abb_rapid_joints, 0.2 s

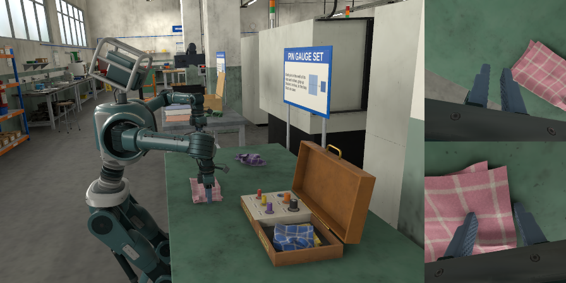R joints 89 35 -114 116 -102 67 -96, 364 -107 13, 1 3 -100, 1 -100 -3, 50. L joints 107 61 -97 123 -79 92 -99, 372 239 198, 1 1 -100, 35 -94 0, 16. Torso joints 368. Base. Camera 208 -1462 634, 13 96 -26, 99 -15 -5
T_ROB_R: MoveAbsJ [89.3,34.5,-113.5,116.4,-101.9,67.1,-96.2], vmax, fine, tool0;
T_ROB_R: g_MoveTo 49.9;
T_ROB_L: MoveAbsJ [106.9,61.1,-97.0,122.8,-79.4,92.4,-98.5], vmax, fine, tool0;
T_ROB_L: g_MoveTo 15.8;
Set_torso [368.3];
Set_base [0.0,0.0,0.0];

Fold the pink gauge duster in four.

T_ROB_R: MoveAbsJ [89.0,34.5,-113.6,116.0,-101.9,66.6,-96.5], vmax, fine, tool0;
T_ROB_L: MoveAbsJ [107.0,61.1,-96.9,122.6,-79.3,92.5,-98.6], vmax, fine, tool0;
